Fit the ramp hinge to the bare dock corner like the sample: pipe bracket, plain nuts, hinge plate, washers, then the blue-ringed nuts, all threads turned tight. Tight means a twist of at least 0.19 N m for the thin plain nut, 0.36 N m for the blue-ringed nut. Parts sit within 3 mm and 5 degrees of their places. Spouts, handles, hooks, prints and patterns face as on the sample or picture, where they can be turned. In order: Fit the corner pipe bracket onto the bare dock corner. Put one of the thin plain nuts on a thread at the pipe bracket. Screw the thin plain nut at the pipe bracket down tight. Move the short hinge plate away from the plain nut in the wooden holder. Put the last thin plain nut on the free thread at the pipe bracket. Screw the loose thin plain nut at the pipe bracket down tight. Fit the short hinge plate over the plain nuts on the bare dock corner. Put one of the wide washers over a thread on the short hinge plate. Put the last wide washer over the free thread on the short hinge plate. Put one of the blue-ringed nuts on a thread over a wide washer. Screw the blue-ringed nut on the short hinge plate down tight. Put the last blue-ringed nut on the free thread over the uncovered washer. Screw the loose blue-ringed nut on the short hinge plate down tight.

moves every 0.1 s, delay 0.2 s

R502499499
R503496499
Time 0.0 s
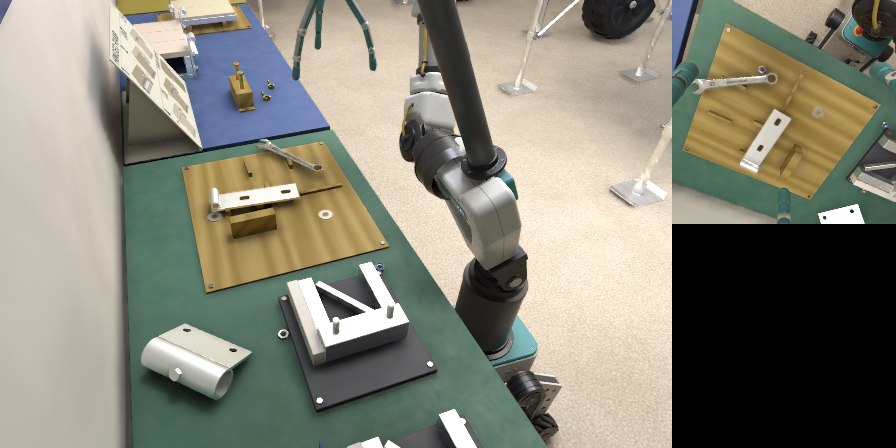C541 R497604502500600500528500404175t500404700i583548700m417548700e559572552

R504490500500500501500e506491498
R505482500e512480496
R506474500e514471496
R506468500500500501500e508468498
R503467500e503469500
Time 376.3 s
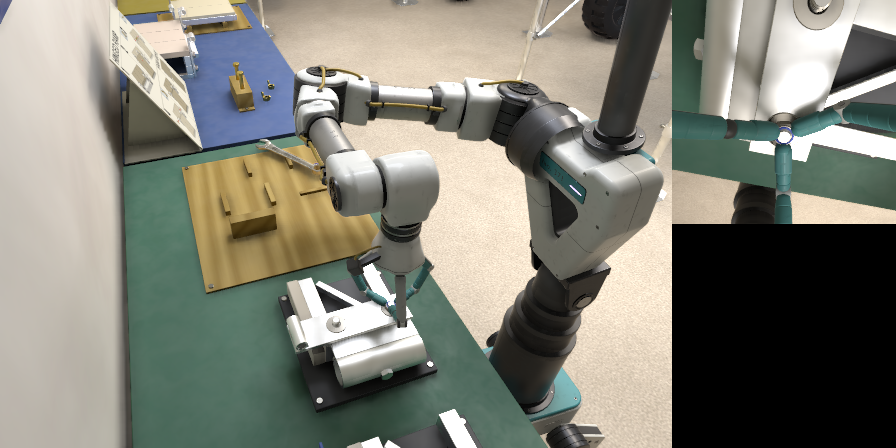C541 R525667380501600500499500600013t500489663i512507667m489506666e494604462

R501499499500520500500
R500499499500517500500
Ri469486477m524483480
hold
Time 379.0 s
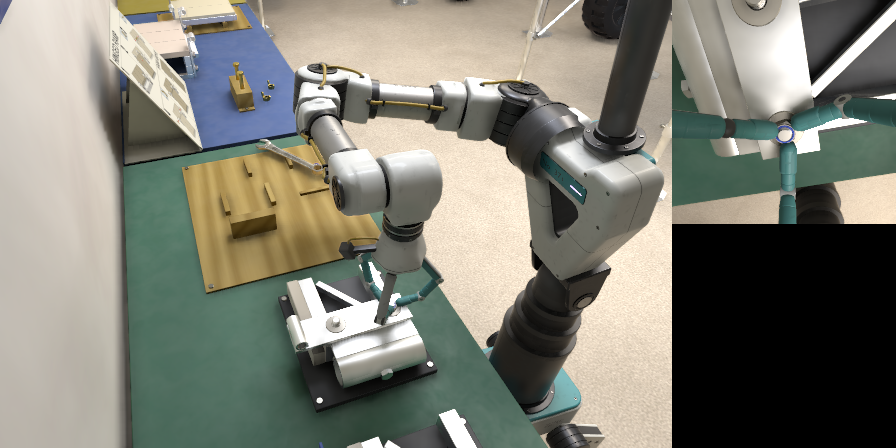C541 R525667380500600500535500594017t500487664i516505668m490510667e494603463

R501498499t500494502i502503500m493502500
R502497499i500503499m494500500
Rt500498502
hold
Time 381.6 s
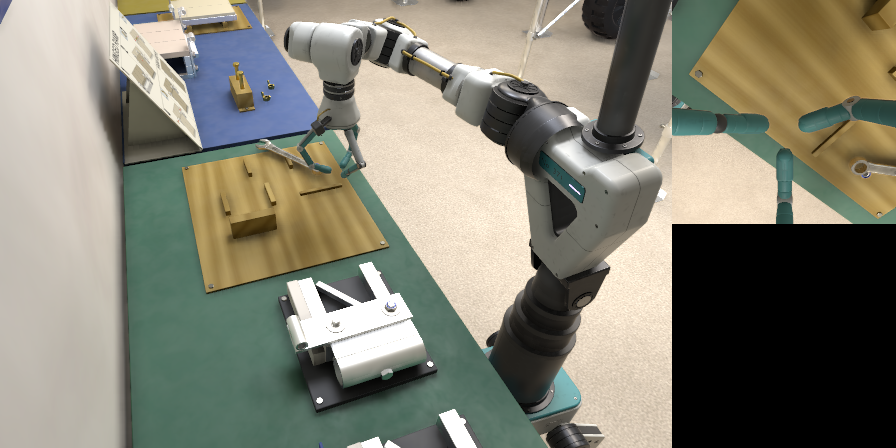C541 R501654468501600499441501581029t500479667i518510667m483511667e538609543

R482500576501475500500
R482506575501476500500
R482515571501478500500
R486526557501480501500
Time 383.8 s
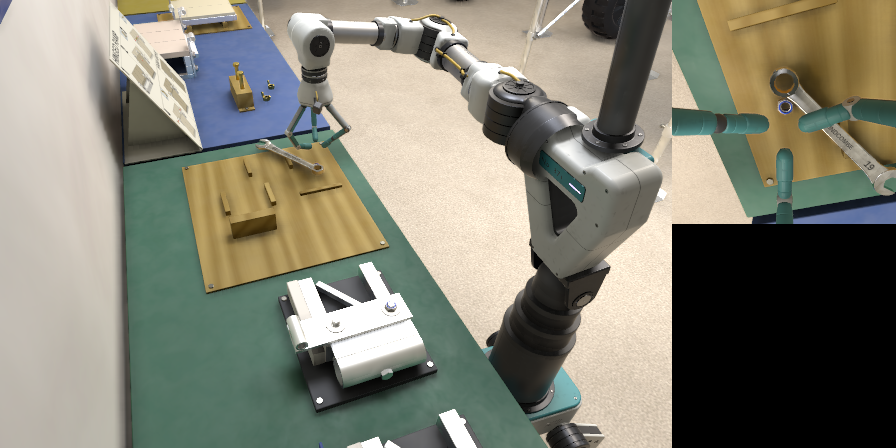C541 R489669512500600500409500541028t500480668i518510668m482510668e565612555

Rt500571504i481495530m516490530
Rt500563487i483495513
Ri488495502m511493502
Rt500514491i495498499m503498500
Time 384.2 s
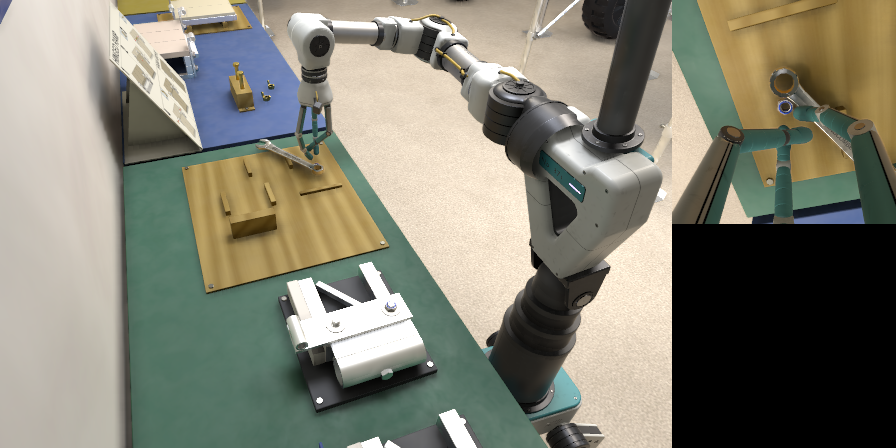C541 R488669512500600500409500541034t500551689i505509712m492504712e565612555

Rt500497501i494494494m506499495
Rt500470517i503496479m499504479
Rt500443522i505496455m497506455
Rt500437519i515502447m486513448
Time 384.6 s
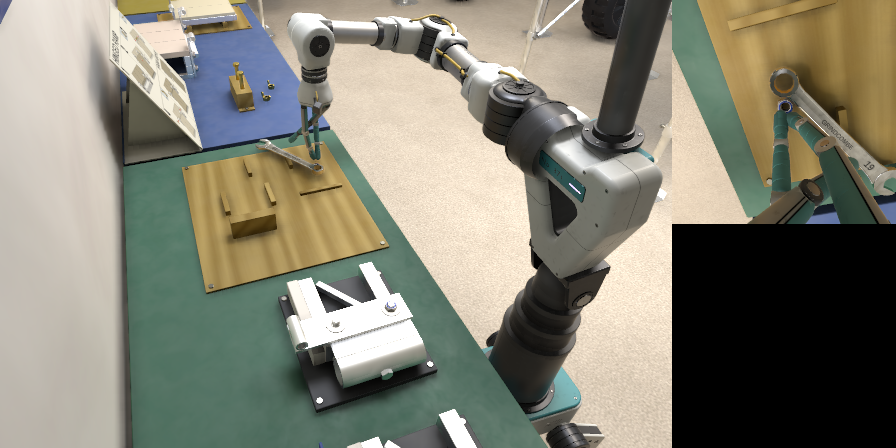C541 R488669512500600500409500541043t500571679i497507709m501495709e565612555

Rt500463506i513502461m485513465
Rt500476506i506504479m492510483
Rt500490500i505503495m495505495
Rt500493500i502501494m498502494
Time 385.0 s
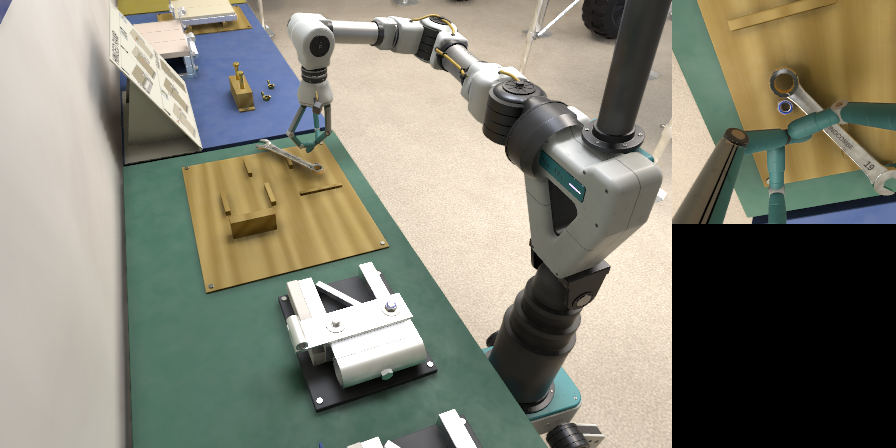C541 R489669512500600500409500541009t500508699i511507653m489505653e565612555

R501499500
R501503500t500497501
R501508499
R501515499
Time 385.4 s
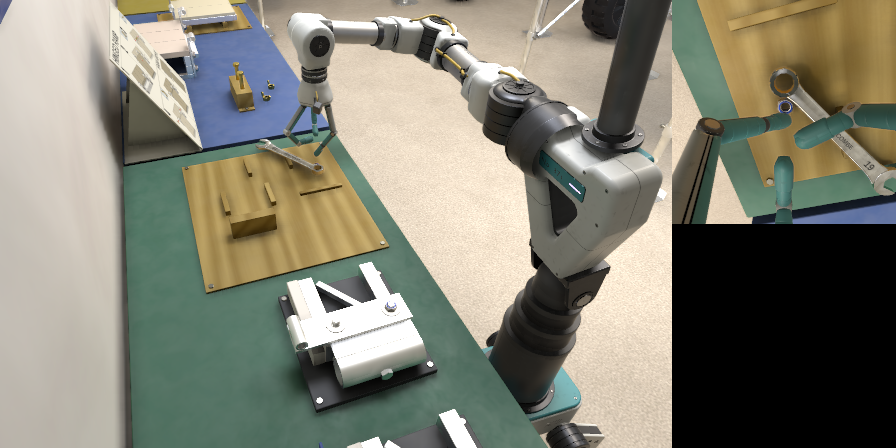C541 R488669512500600500409500541008t500501699i513508646m487508646e565612555

R500518499
R501517499
R501512499
hold
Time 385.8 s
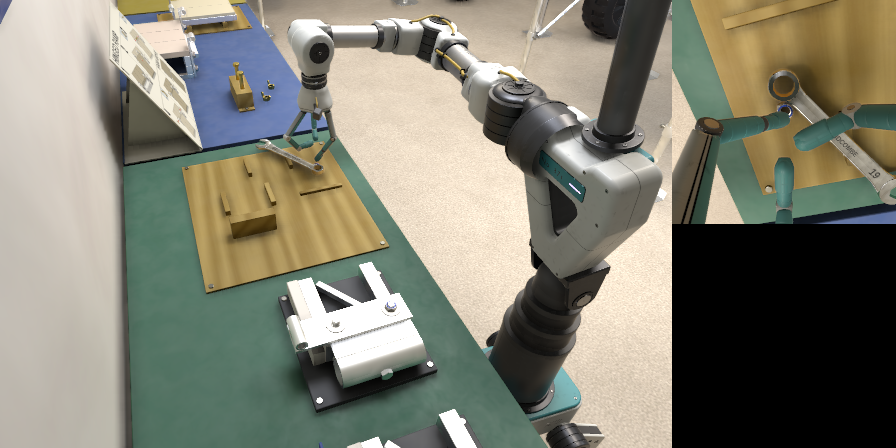C541 R488675513500600500409500541008t500500700i513508646m487508646e566612555

R501501499
hold
hold
R502499504
R504499509
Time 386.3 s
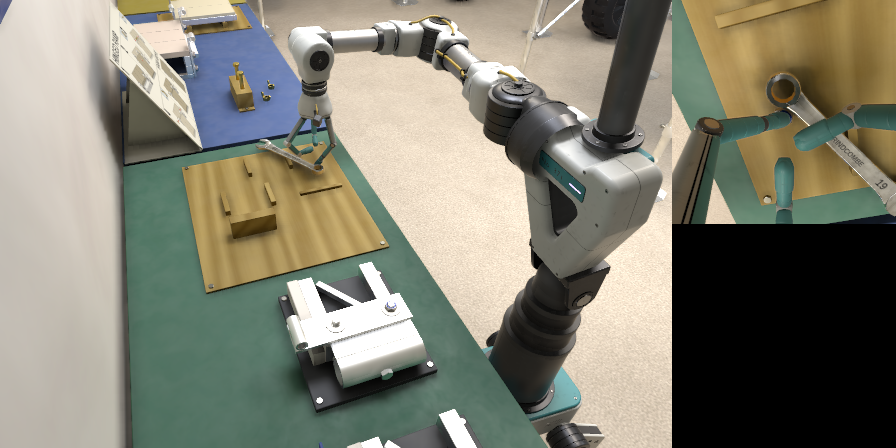C541 R488677512500600500409500541008t500500700i513508646m487508646e566612556

R506499515
R507499518
R508499520e514502503
R508499520
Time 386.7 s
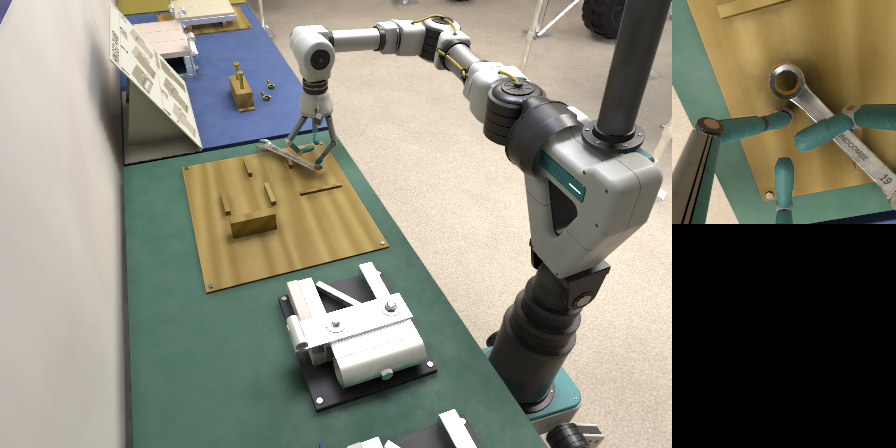C541 R489677516500600500409500540008t500500700i513508646m487508646e570611556

R507499518
R506497515
R504491509
R503483504
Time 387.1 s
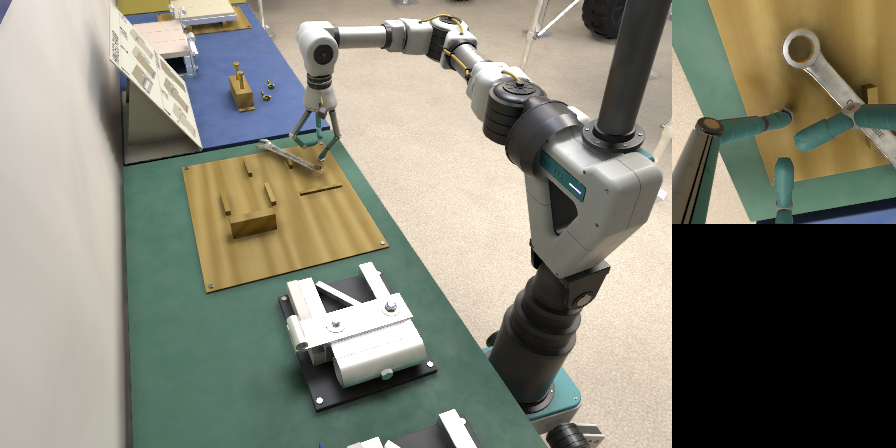C541 R491677523500600500409500541008t500500700i513508646m487508646e574612557

R502478500
R501477499
R501484498
R501490499
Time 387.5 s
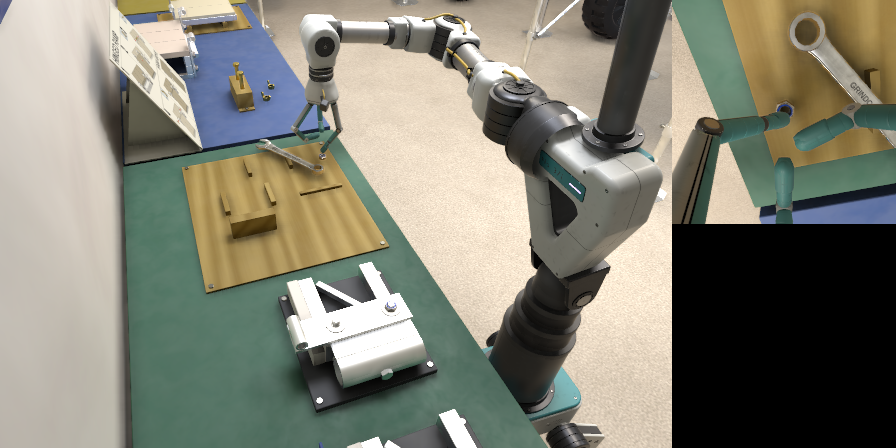C541 R492672525500600500409500540008t500500700i513508646m487508646e575612557

R501496499
hold
hold
Rt500499500i501500501m499500501
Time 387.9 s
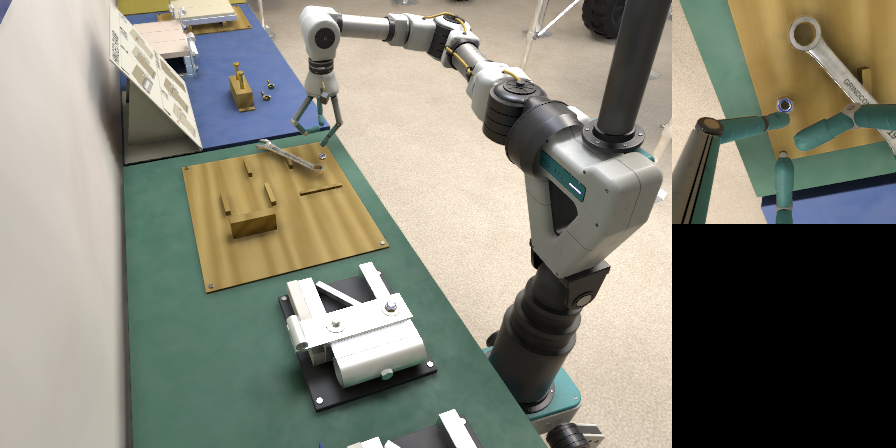C541 R492669525500600500409500541008t500500700i513508646m487508646e574611557

Rt500486504i506503515m494503515
Rt500455508i525514541m475514541
Rt500428504i551529549m449530549
Rt500428495i559534532m441534532
Rt500452492i539523511m461523511
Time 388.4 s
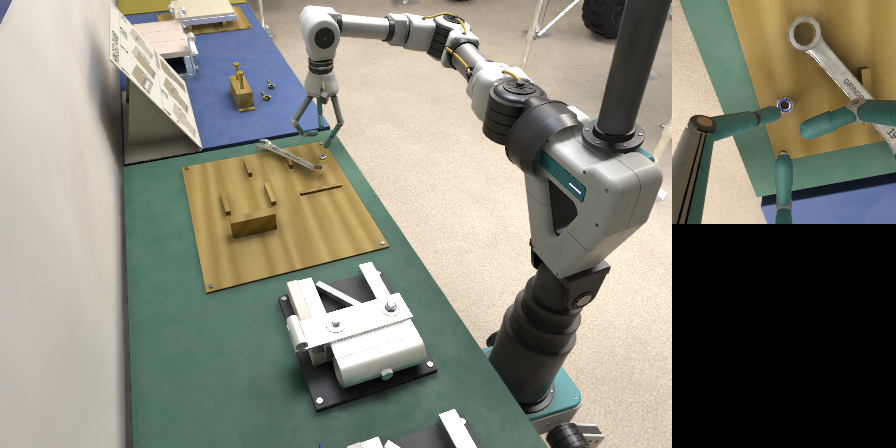C541 R492669525500600500409500541058t500466707i531518679m469518679e574611557

Ri517510500m483510500
Ri504502500m496502500
hold
Rt500502499i497498500m503498500
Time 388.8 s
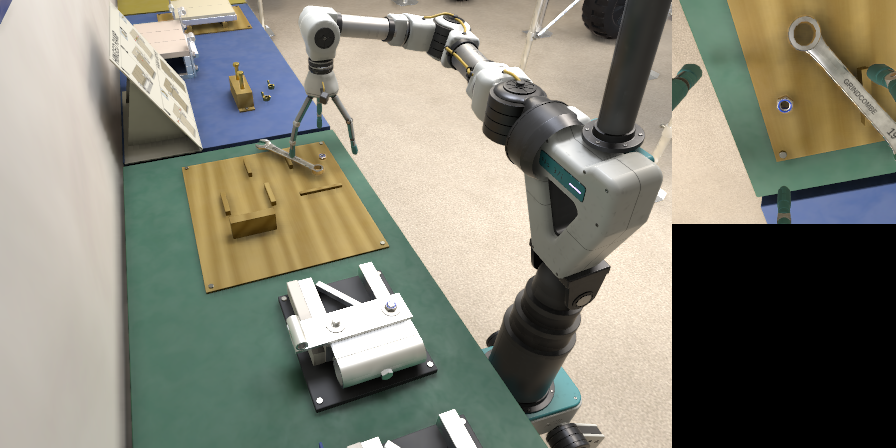C541 R492669525500600500409500541175t500404700i583548699m417548699e574611557

R501497499t500508499i492495500m508495500
R501496499t500511500i490494500m510494500
R501494499t500512500i490494500m510494500
R501492499t500512500i490494500m510494500
R501489499t500512500i490494500m510495500
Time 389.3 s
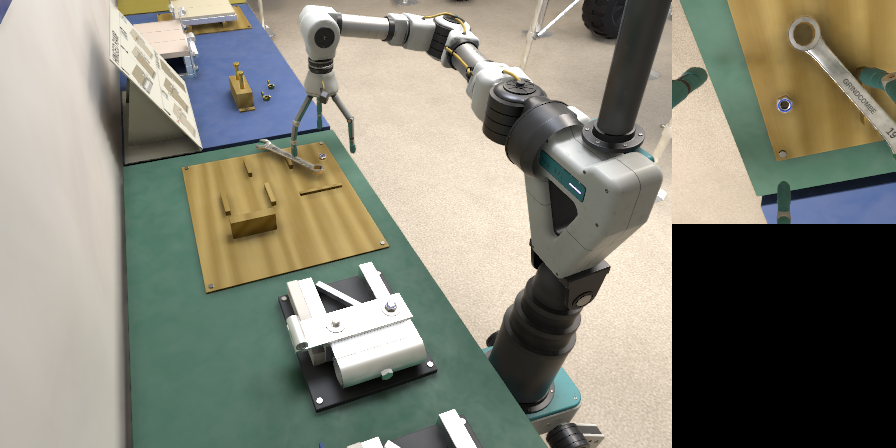C541 R492669525500600500409500541153t500416700i572541700m428541700e574611557

R501486499t500512500i490494500m510495500
R501483499t500512500i490494500m510494500
R502481499t500512500i490494500m510494500
R501478499t500512500i490494500m510494500
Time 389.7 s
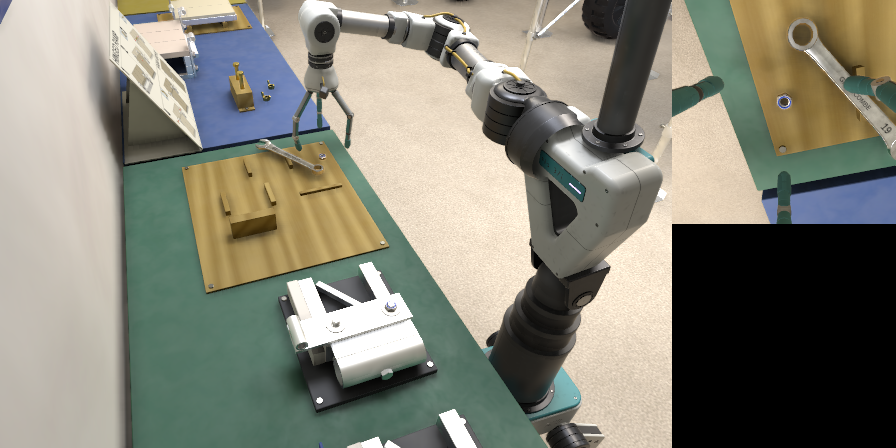C541 R492665525500600500409500541122t500433700i558533700m441534700e573611557

R501477498500502500500t500512500i490494500m510494500
R500476498500506500500t500512500i490494500m510494500
R501480497500511500500t500512500i490494500m510494500
R500492497500515500500t500512491i489494494m510494495
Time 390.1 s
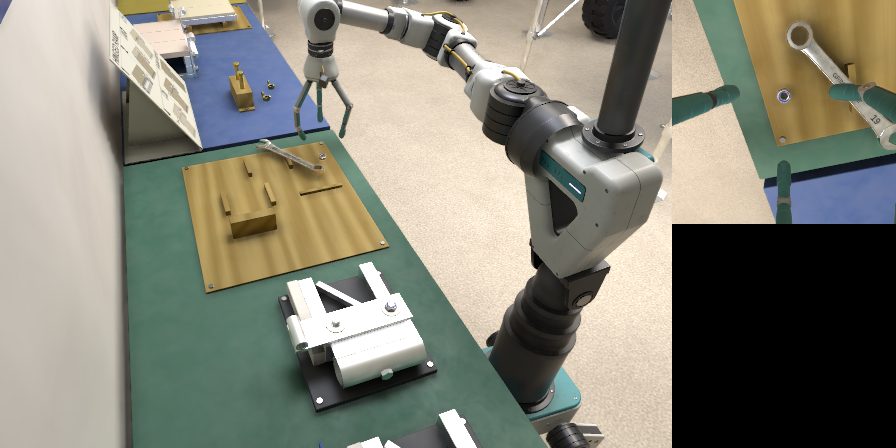C541 R492657524500600500410500543091t500449700i546526700m454526700e571611557

R500507497500517500500t500512480i489494484m510494485
R500519497500515500500t500512470i490494474m510494475
R501525498500512500500t500511478i491495475m510494474e505503501
R502525498500508500500t500511489i492495485m509495484e505504501
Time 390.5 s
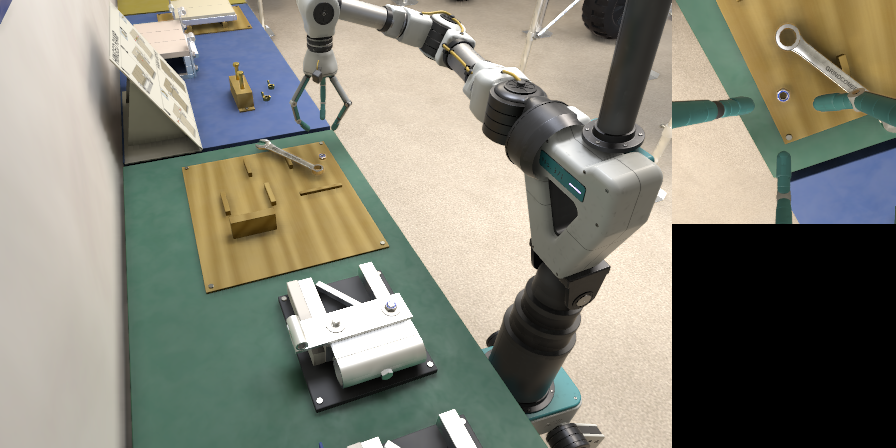C541 R491658524500600500419500559055t500467678i529517682m470517684e571611557

R501524499500506500500t500509498i491495494m509495493
R501521499500504500500t500503499i497499498m503499498
R502519499500503500500t500505498i494497497m506497497
R502516499t500500501i499500500m501500500
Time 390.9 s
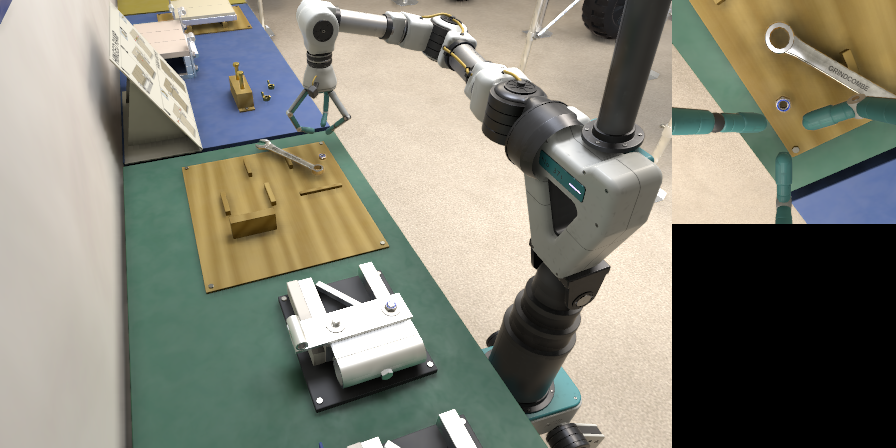C541 R491667523500600500424500565032t500478667i519511667m480511667e572612557

R501514499t500503499i496498499m503498499
R501511499t500499501i500500502m500500502
R501508499500500501500
R501505499
